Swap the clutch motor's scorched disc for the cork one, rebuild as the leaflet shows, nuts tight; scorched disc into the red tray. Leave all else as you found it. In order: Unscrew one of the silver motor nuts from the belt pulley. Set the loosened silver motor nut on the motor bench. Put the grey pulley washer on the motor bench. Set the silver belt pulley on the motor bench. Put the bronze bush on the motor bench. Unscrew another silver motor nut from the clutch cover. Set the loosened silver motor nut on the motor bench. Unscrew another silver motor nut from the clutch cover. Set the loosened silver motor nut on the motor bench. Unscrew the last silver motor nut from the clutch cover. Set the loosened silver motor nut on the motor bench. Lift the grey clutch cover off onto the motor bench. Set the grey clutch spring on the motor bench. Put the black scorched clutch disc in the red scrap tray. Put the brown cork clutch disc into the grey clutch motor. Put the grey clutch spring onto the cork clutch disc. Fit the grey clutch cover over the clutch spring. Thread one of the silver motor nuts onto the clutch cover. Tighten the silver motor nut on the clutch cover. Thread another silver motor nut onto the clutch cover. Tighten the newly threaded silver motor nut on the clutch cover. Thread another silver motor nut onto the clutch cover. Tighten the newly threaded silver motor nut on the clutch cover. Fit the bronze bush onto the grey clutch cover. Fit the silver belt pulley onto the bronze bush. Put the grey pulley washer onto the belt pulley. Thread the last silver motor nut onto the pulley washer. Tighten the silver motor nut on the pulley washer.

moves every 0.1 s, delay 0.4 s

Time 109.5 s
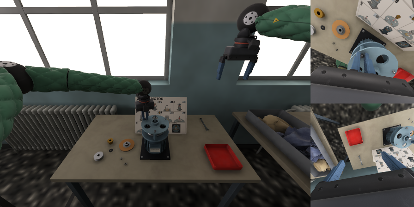C531 R584545377500600500400500501110e669510286 L482620402500600500592500540012e372533347 E500530

L499498499500447500500
L499498499500447500500e509494503
L499498499500445500500
L499498499500445500500e509493503
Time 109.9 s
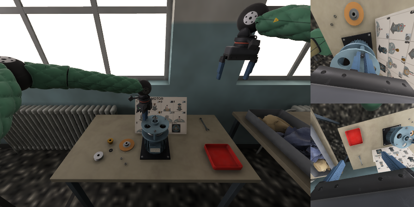C531 R584544377500600500400500501110e669510286 L482620402500600500531500595012e373529346 E500530

L499498499500447500500
L499498498500446500500e510493503
L499498498500445500500
L499498498500446500500e511492503
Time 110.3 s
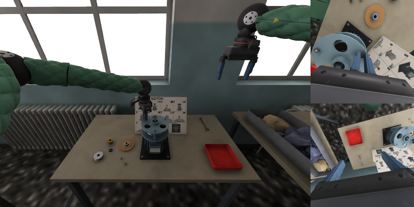C531 R584544377500600500400500501110e669510286 L482620402500600500460500592012e375525346 E500530

L499498498501446500500
L499498498501447500500e513491503
L499498498500447499500
L499498498500445499500e514491503
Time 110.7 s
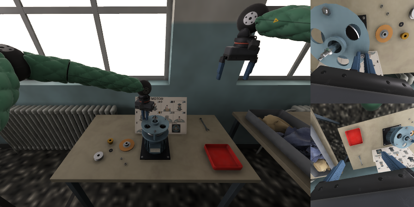C531 R584545377500600500400500501110e669510286 L482620402500600500403500522012e377520346 E500530

L499498498500445500500
L500498498500447500500e515490503
L500498498500446500500e516489502
L499498498500457500500
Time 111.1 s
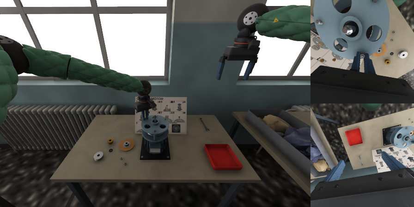C531 R583545377500600500400500501110e669510286 L482620402500600500412500453012e379514345 E500530

L499499499500480500500
L499499499500495500500
hold
hold
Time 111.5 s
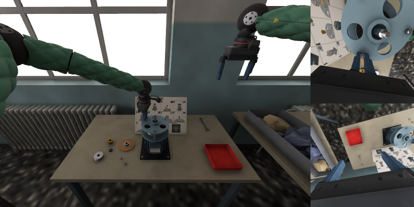C531 R583545377500600500400500501110e670510286 L482620402500600500475500403012e384506344 E500530

L499499498500501500510
L499499498500501500508
hold
hold
L499498499
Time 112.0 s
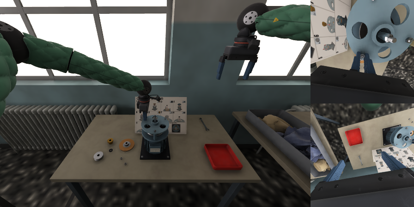C531 R583544377500600500400500501110e669510286 L481620402499600500494500400012e385505344 E500530

hold
L499498499500512499500e503508505
L499499499500534499500
L499499499500550500500e494521507
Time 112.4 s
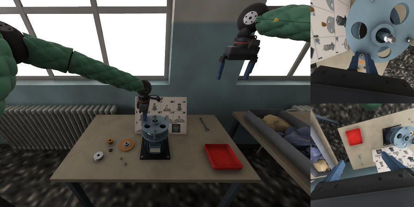C531 R583544377500600500400500501110e669510286 L481620402499600500493500400020e385505344 E500530

L499500499500555500500
L499498500500555500500e496521507
L499499499500555500500
L499498499501555500500e497519506
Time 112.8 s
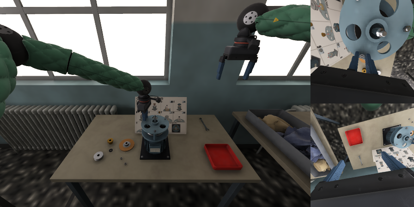C531 R583544377500600500400500501110e669510286 L481620402500600500460500408020e383507344 E500530

L499499498500555500500
L500498499500555500500e498517505
L499500499500554500500
L499498499500556500500e499517505
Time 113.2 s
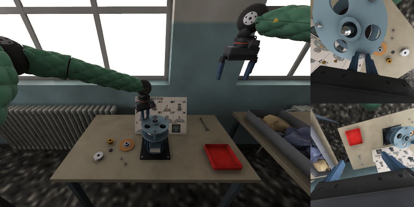C531 R583545377500600500400500501110e669510286 L482620402500600500405500469020e379515345 E500530

L498499499500555500500e499514504
L499499498500555500500
L499499498500555500500e501515505
L499498499500555500500
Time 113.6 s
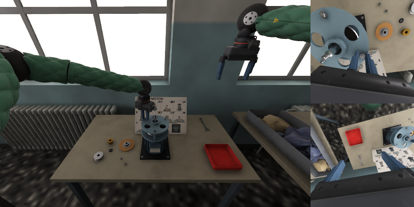C531 R583545377500600500400500501110e669510286 L482620402500600500413500549020e376521346 E500530

L499499499500554500500e502514505
L499499499500555500500
L499498499501556500500e502512504
L499499499501555500500
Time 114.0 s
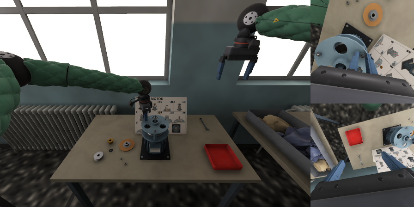C531 R583545377500600500400500501110e669510286 L482620402500600500479500598020e374525346 E500530

L499498499500555500500e502512504
L499499499500542500480
L499499499500519500500
L499499498500505500500
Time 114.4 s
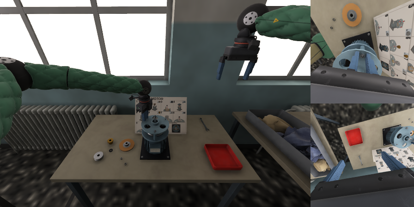C531 R583545377500600500400500501110e669510286 L482620402500600500559500581020e373530346 E500530

hold
L499499499500487500500e505501503
L499499499500465500500
L499499499500450500500e507496503
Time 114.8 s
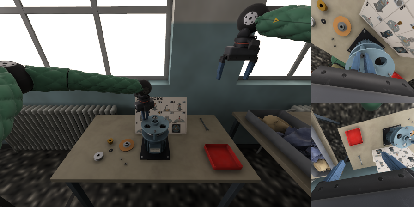C531 R583545377500600500400500501110e669510286 L482620402500600500590500544012e372532347 E500530

L499499499500447500500
L499499499500447500500e508495503
L499499499500446500500
L499499499500446500500e508495503
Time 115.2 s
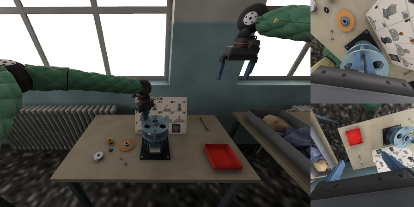C531 R584545377500600500400500501110e669510286 L482620402500600500569500572012e372532347 E500530

L499499499500446500500
L499499499500446500500e509493503
L499499499501445500500
L499499498501446500500e508493502
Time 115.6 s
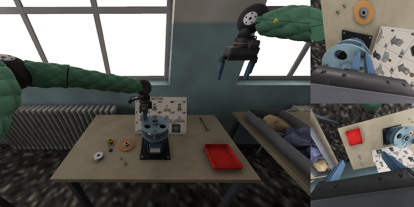C531 R584545377500600500400500501110e669510286 L482620402500600500505500600012e374528346 E500530

L499499498500446499500e510492502
L499499498500445499500
L499499498500447500500e511493503
L499499498500446500500
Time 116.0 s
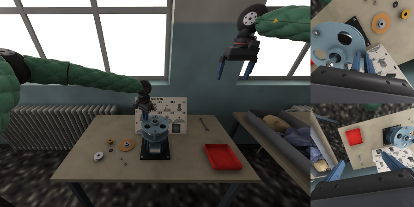C531 R583545377500600500400500501110e669510286 L482620402500600500422500563012e375523346 E500530

L499499498500446500500e512492503
L499499498500446500500e514490503
L499499498500445500500e514489503
L499499498500445499500
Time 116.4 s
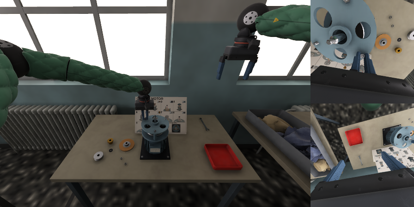C531 R583544377500600500400500501110e669510286 L482620402500600500401500485012e378517345 E500530

L499499498500445499500e515489502
L499498498500458500500
L500497499500481500500
L500496499
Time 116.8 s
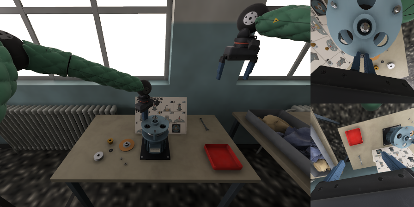C531 R583545377500600500400500501110e669510286 L482620402500600500436500423012e381511345 E500530

hold
L499497499500500500500
hold
hold
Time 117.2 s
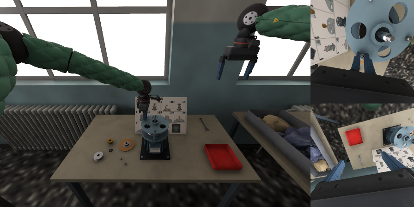C531 R583545377500600500400500501110e669510286 L481620402500600500490500401012e385505344 E500530

L498486498500506500500
L494475494500514500500
L480476482500527500500e476500488
L466484469500538500500e461506482
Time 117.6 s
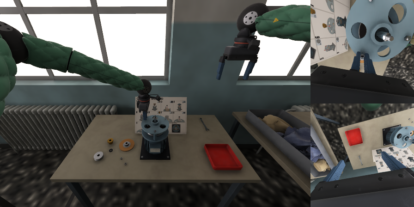C531 R583545377500600500400500501110e669510286 L482619402500600500490500400012e385505344 E500530

L457495460500542500500e452513478
L453505457500542500500e451516475
L452514456499543500500e452520474
L456520458499542501500e455527476
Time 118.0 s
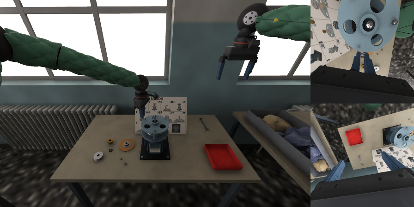C531 R583545377500600500400500501110e669510286 L476611397499600500460500408012e378503339 E500530

L459528461499542501500e454544478
L461537464499544501500
L465546469500543500500
L472552474500543500500e481532491
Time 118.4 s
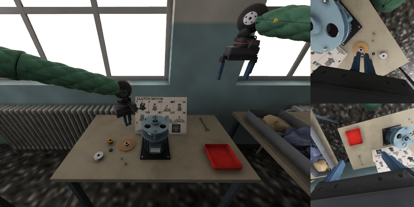C531 R584544377500600500400500501110e670510287 L457614379500600501413501451012e355508327 E500530

L480557481500543500500e492528501
L487560487500543501500e501528511
L493562493500542501500e509527519
L497560496500539500500
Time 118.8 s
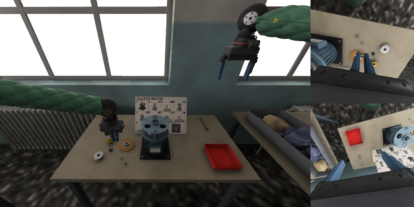C531 R584544378500600500400500501110e670510287 L441632365500600500401500514012e336526316 E500530

L499553497500529500500e507540515
L499543498501516500500e499546506
L499527498501506499500e499535502
L499513499e500521501
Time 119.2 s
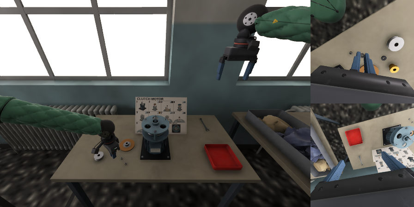C531 R584545378500600500400500501110e670510287 L436660360500600499430500572012e335538319 E500530

L500504499e500511501
Le503505503
hold
hold
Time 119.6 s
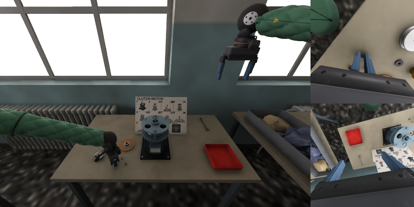C531 R584544377500600500400500501110e670510286 L435676359500600500447500585012e336553321 E500530

L500500499500500500514
hold
hold
hold
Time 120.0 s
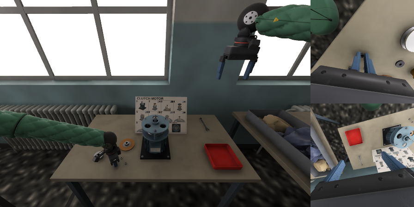C531 R584544378500600500400500501110e670510287 L435676360500600500447500585012e335555321 E500530

L499498499
L500487500e494509494
L500472500500501500500e490506489
L499457498500510500500e492488490
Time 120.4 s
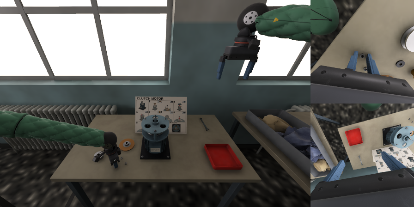C531 R584544378500600500400500501110e670510287 L436676360500600500448500585026e335555321 E500530

L500445499501520500500e494475491
L504439500500527500500e496471493
L507440501499531500500e500471497
L514441503500534500500e507471504
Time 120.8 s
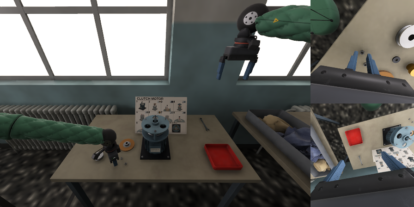C531 R584545377500600500400500501110e670510286 L436669359500600500450500586026e332557317 E500530

L520444505500533500500e512473510
L528448506500533501500e520476519
L536452507500534501500e527476526
L544459509500534500500e535476532
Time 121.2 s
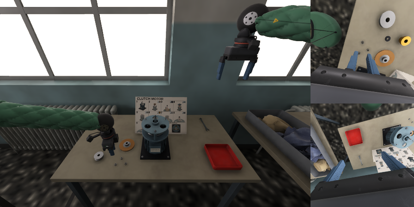C531 R584545378500600500400500501110e670510287 L438644360501600500491500600026e329545313 E500530

L548468511499533500500
L554474512500534500500
L556482512500534500500e549492540
L557488513500533499500e553495539
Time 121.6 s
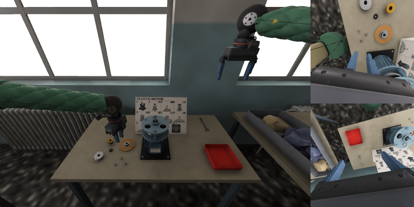C531 R584545378500600500400500501110e670510287 L451622364500600500541500591026e337533319 E500530

L556493513500533499500e553502537
L551502511501534499500e549509533
L544511509501533499500e545514529
L526518505500527499500e529518520
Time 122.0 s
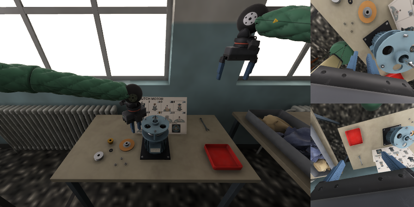C531 R584545377500600500400500501110e670510287 L475612369499600499581501559026e355526334 E500530

L508521501500519500500
L498515500501510500500
L498506499501503499474
hold
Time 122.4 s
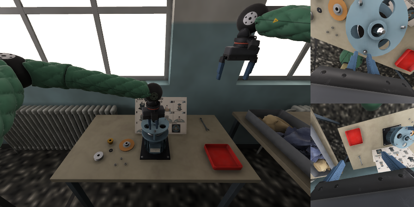C531 R583545377500600500400500501110e669510286 L496615374500600499599500513026e375527347 E500530

hold
L500499499500500500500
hold
hold
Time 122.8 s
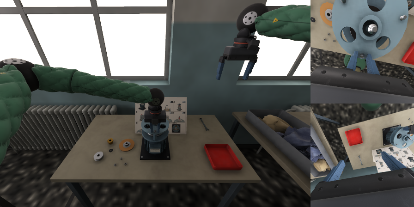C531 R583545377500600500400500501110e669510286 L497621374500600500600500500026e378531350 E500530

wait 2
L500499499500477500500
L500499499500453500500e505498502
L500499499500445499500
L500499499501445499500e505495501
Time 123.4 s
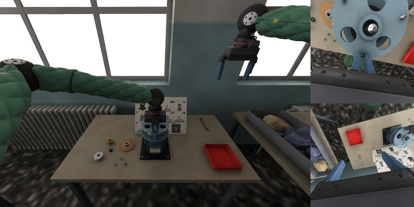C531 R584545377500600500400500501110e670510286 L497621374500600500600500500012e378531350 E500530

L500499499501444500500
L500499499500444500500e506495502
L500499499500444499500
L500499499500445499500e505495501
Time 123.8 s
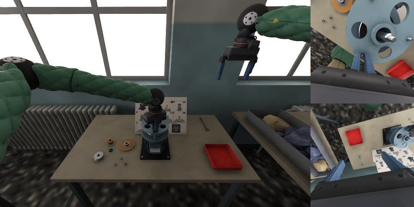C531 R584545377500600500400500501110e669510286 L497621374500600499586501551012e379530350 E500530

L500499499500444499500
L500499499500445499500e506495501
L500499499500445499500
L500499499500445500500e506493501
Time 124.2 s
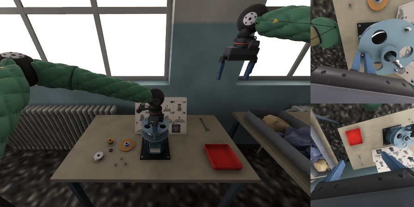C531 R584545377500600500400500501110e669510286 L497621374500600500519500598012e380526349 E500530

L500499499500444500500
L500499499501445500500e507493501
L500499499501445499500e509492501
L500499499501444499500
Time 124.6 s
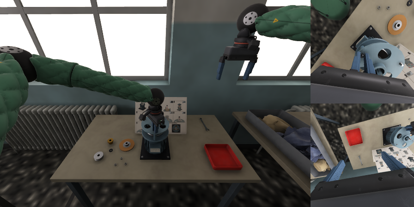C531 R584545377500600500400500501110e670510287 L497620374500600500440500580012e381522349 E500530

L500499499500445499500e508492501
L500499499500444499500
L500499499500444500500e510492501
L500499499500445500500e511490500
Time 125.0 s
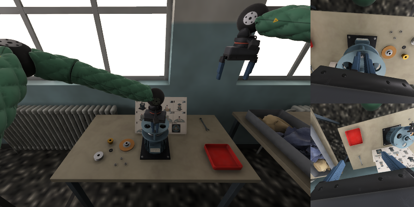C531 R584545377500600500400500501110e669510287 L497620374500600500400500508012e384516348 E500530

L500499499501449499500
L500499499501468499500
L500499499500488500500
hold
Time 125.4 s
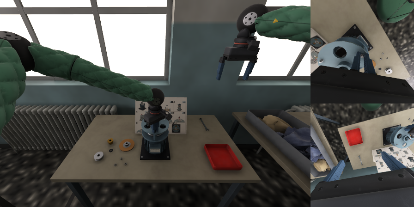C531 R584545377500600500400500501110e670510287 L497620374499600500427499431012e386511347 E500530

hold
L500499499501500499510
L500499499501500499508
hold
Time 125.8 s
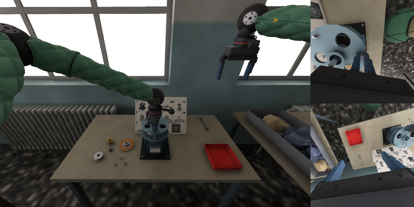C531 R583544377500600500400500501110e669510287 L497620374499600500467500405012e388507346 E500530

hold
L498498499500503500500
L498498499500523500500e500509504
L499499499500543500500
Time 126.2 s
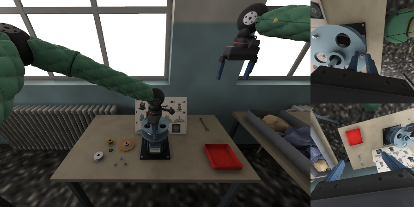C531 R583544377500600500400500501110e669510286 L497620374499600500468500405022e388507346 E500530

L499499498500552500500e495518506
L499499499500553500500
L499498499500555500500e497518506
L499499499500555500500
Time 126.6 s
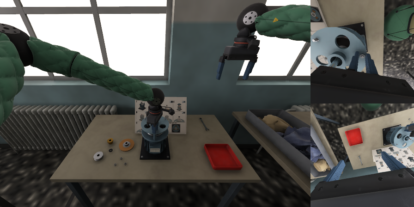C531 R583544377500600500400500501110e669510286 L497620374500600500454500411020e387508346 E500530

L499499499500554500500e498516505
L499500498500555500500
L500499499500554500500e500515505
L499498499500554500500
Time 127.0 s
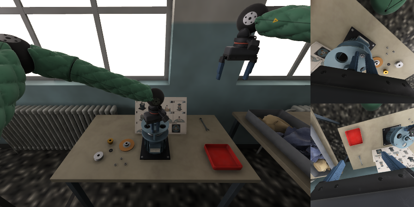C531 R583545377500600500400500501110e669510286 L497621374500600500404500472020e384514347 E500530

L499499499500554500500e500514504
L499499498500555500500
L499498499500555500500e501513504
L499499499500554500500
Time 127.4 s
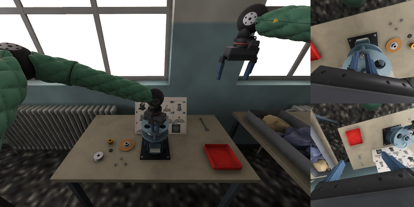C531 R583545377500600500400500501110e669510286 L497621374500600500415500552020e382520348 E500530

L499499499501554500500e501512504
L499499499501555500500
L499499499500554500500e502512504
L499500498500555500500
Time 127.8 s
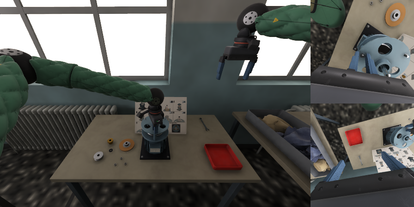C531 R583544377500600500400500501110e669510286 L497620374500600499481501598020e380524349 E500530

L499498499500554500500e501510503
L499499499500555500500
L500498499501553500500e501509503
L499499499501553500500
